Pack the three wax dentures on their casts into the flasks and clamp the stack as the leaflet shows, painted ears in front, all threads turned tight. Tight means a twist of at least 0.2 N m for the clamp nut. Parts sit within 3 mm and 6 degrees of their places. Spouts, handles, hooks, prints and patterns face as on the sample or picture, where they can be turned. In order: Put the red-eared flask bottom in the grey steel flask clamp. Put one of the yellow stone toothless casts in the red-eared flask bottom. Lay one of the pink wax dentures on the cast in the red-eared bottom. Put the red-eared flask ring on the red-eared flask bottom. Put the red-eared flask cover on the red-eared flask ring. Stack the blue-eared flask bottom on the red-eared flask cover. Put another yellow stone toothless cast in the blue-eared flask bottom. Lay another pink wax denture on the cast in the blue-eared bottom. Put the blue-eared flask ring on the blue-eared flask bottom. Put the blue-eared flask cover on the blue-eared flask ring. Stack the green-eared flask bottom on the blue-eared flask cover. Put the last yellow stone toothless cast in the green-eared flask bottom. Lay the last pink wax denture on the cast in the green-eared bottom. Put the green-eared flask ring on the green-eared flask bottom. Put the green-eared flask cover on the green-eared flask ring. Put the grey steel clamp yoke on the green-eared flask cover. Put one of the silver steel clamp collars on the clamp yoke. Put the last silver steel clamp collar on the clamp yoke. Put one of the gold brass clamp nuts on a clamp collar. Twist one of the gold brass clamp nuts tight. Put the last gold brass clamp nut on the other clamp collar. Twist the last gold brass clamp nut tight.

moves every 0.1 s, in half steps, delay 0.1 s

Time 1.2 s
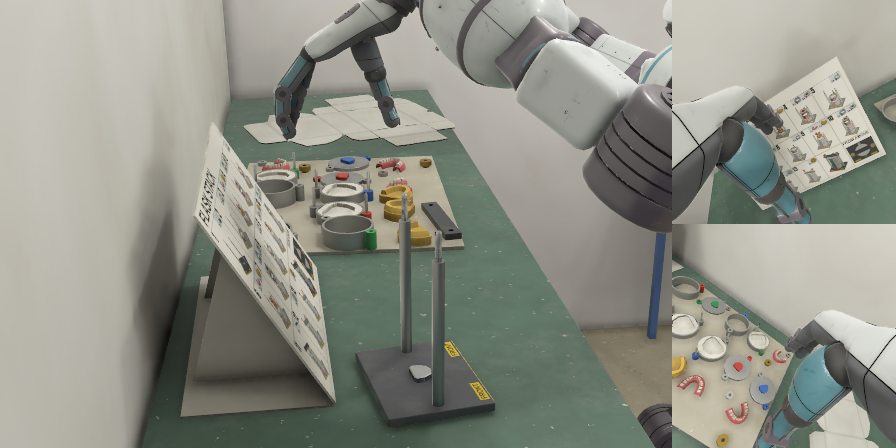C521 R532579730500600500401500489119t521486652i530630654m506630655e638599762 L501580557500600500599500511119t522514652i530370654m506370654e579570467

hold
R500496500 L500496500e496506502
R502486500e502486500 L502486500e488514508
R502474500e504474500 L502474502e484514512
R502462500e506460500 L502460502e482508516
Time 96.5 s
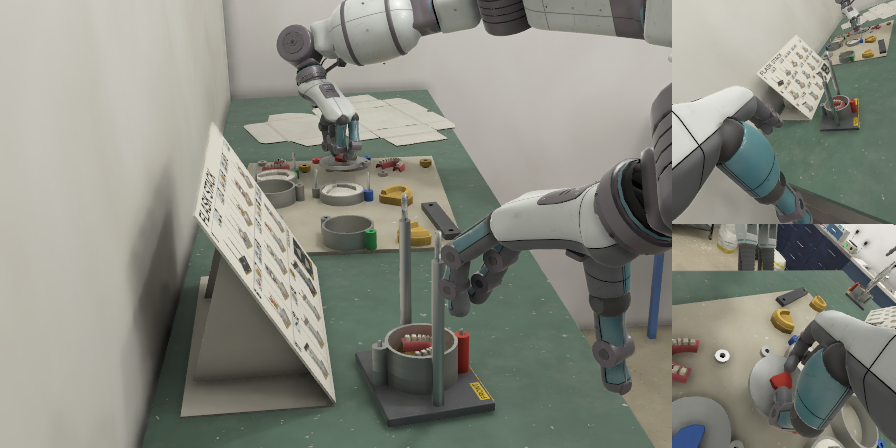C521 R499641710500600498548499412014t525534634i526580636m508555579e583561699 L541590420497597522568519429119t522514652i530370654m506370654e669546378

R501458488500502500500e513474509
R505438469500506500500
R507430445500510500500
R510436421500516500500
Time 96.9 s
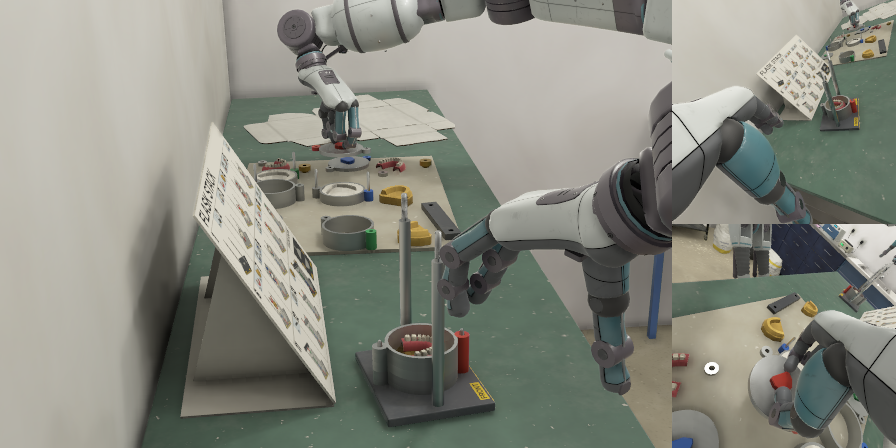C521 R500631706500600499545499411014t525533634i526580636m508555579e586556702 L541590420497597523568519429119t522514652i530370654m506370654e669547378

R513450404498524500500e557478533
R514460398498532500500e559484532
R514468398498536500500e555490529
R513472404498538500500e551494525
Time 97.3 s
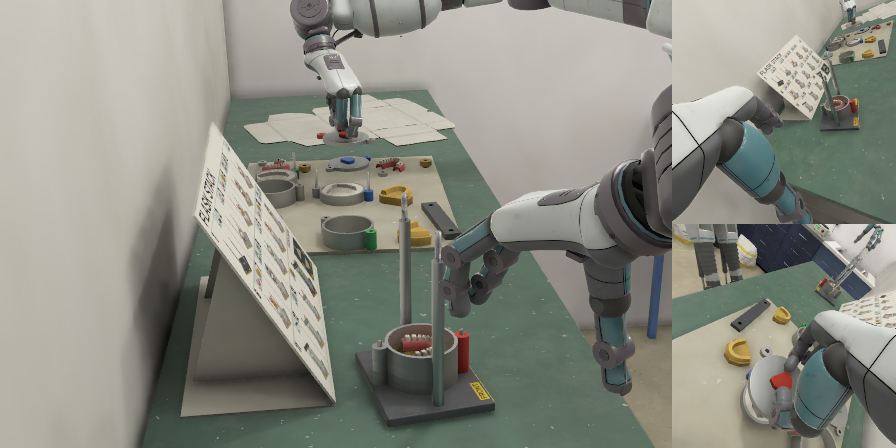C521 R502621686499600500528500404014t525534634i526580636m508555579e597551708 L541590420497597523568519429119t522514652i530370654m506370654e669547378

R512476412496540500500e544498522
R512480414496540500500e544500520
R510478417496538500500e544500518
R510478417496538502500e538498516
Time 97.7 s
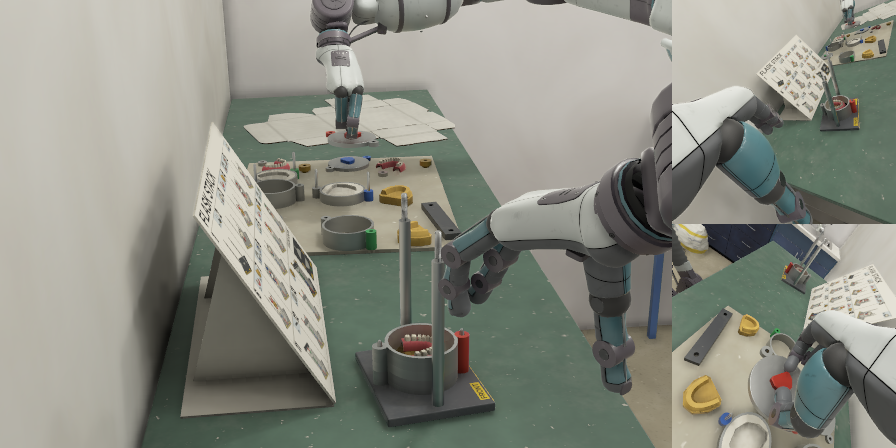C521 R504616667499600500500500400014t525534634i526580636m508555579e607550713 L541590420497597523568519429119t522514652i530370654m506370654e669547378

R510480417498540500500
R512478416498540500500
R512478416498538502500
R510478417498538502500
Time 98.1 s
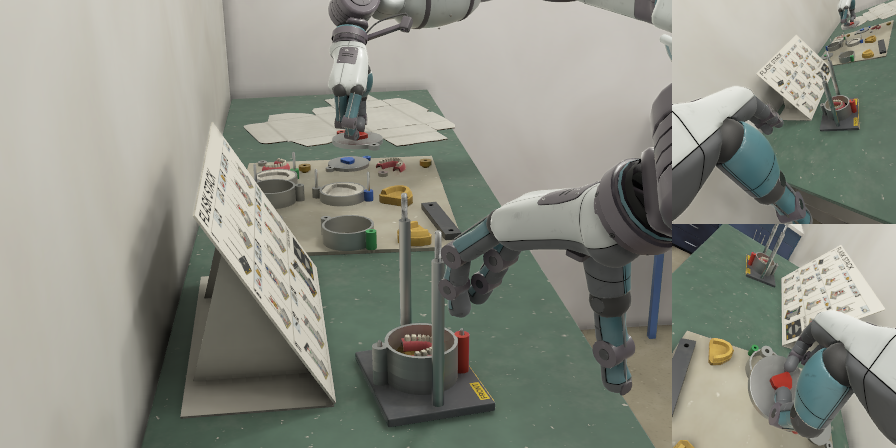C521 R506612650499600500472500404014t525534634i526580636m508555579e613550715 L541590420497597523568519429119t522514652i530370654m506370654e669547378

R510478417498538500500
R510478417498540500500e504486498
R510478417498540502500e500480498
R510478415498538502500
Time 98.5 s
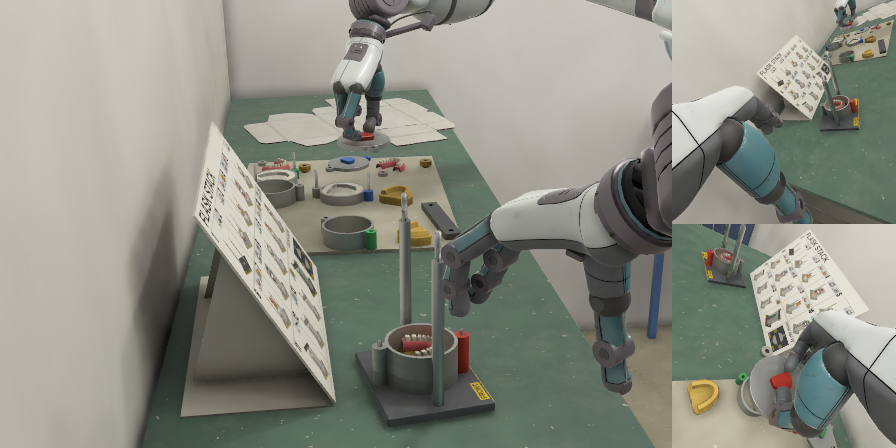C521 R508607632499600500446499416014t525534634i526580636m508555579e615548716 L541590420497597522568519429119t522514652i530370654m506370654e669547378

R510478415498538502500
R508478417498538502500
R510478417500538500500
R510478417500538500500e453464476
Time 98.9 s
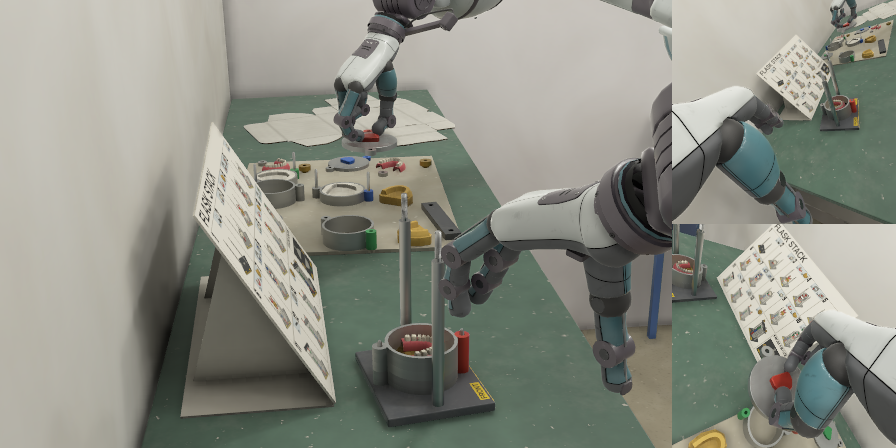C521 R510603615498600500425498434014t525534634i526580636m508555579e611544714 L541590420497597522568519429119t522514652i530370654m506370654e669547378

R510478417500540500500e442456465
R510478417500540500500e438452462
R510478417498538502500e431454451
R510478417498538502500e426452443
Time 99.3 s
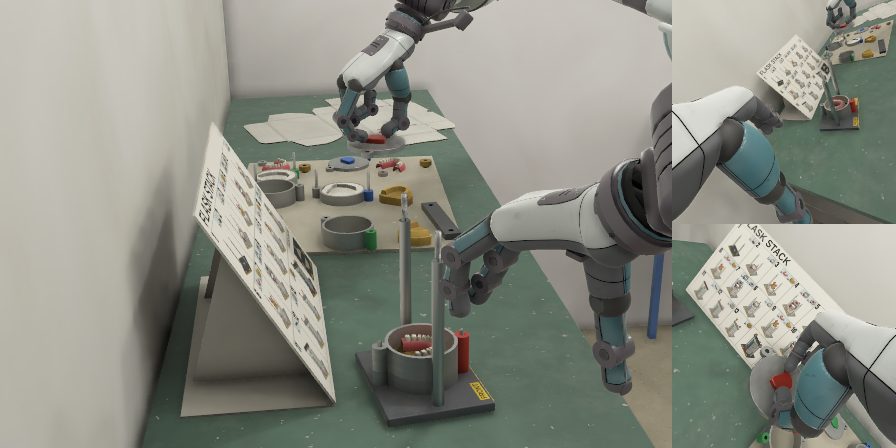C521 R512598597498600500409499458014t525534634i526580636m508555579e599535707 L541590420497597522568519429119t522514652i530370654m506370654e669547378

R512478416500538500500e419450432
R510476417500538500500e418446424
R510478417500538500500e419444415
R510478417500540500500e420442405
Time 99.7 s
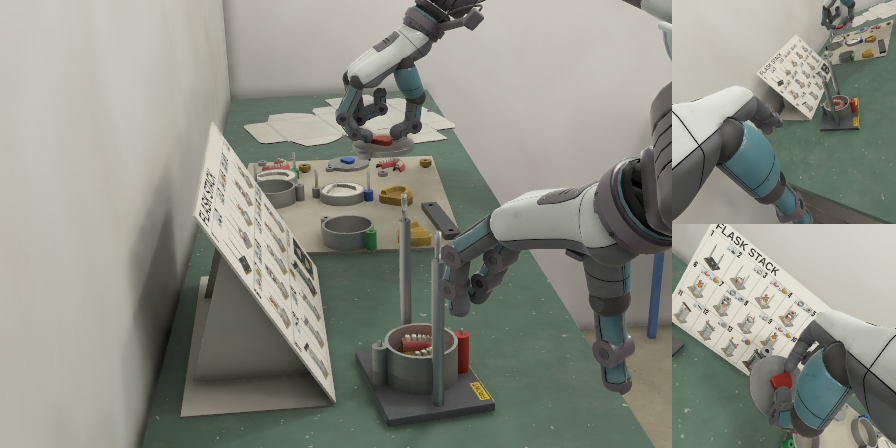C521 R514594579498600500401498485014t525534634i526580636m508555579e583525694 L541590420497597522568518429119t522514652i530370654m506370654e669547378

R510478417500540500500e423442395
R510478417500538500500e429448390
R510480415502538500500e432452382
R510484415502538500500e438456377
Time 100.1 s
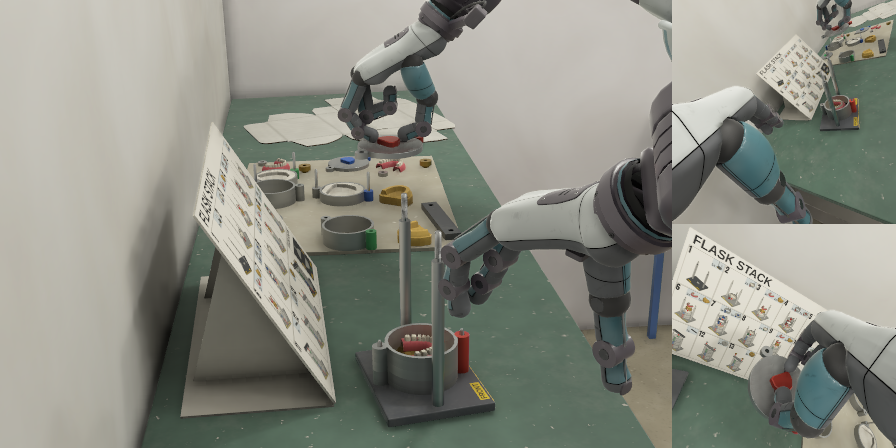C521 R516589562498600500401498514014t525534634i526580636m508555579e567513673 L541590420497597522568518429119t522514652i530370654m506370654e669547378

R509484411500538500500e445460371
R511484406500538500500e451466366
R512488400502536500500e456472360
R514490392500532500500e464480357
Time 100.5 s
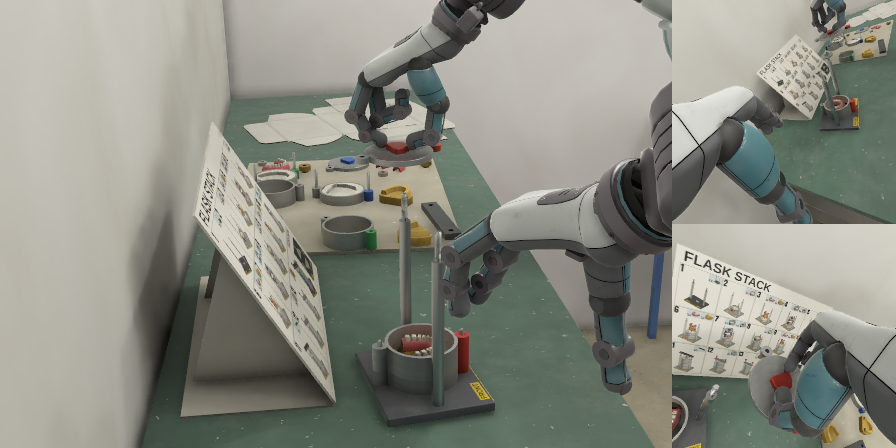C521 R519586542499600501409498541014t525534634i526580636m508555579e555505646 L541590420497597522568518429119t522514652i530370654m506370654e669547378

R513496388500526500500e470488360
R513504388500520500500e475500368
R512524398500512500500e479512384
R512554416500506500500e480528397
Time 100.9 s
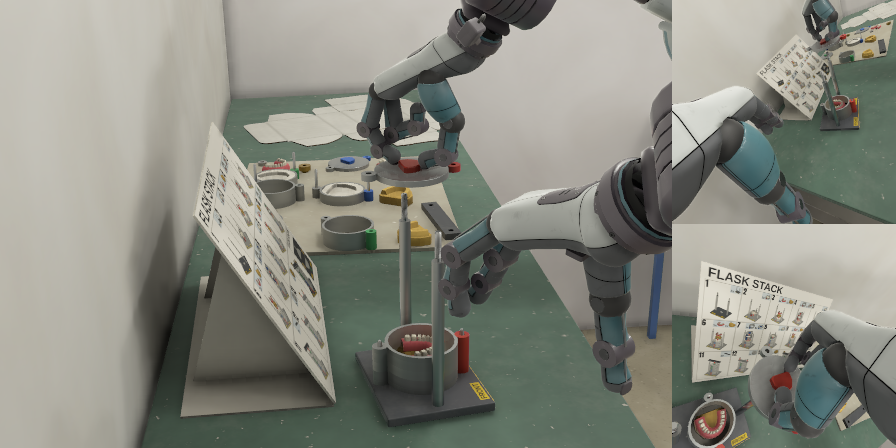C521 R522586519499600501418499557014t525534634i526580636m508555579e548502616 L541590420497597522568518429119t522514652i530370654m506370654e669546378

R506578443e479540428
R503598472e475556454
R499608492e475560474
R500612502e478560478
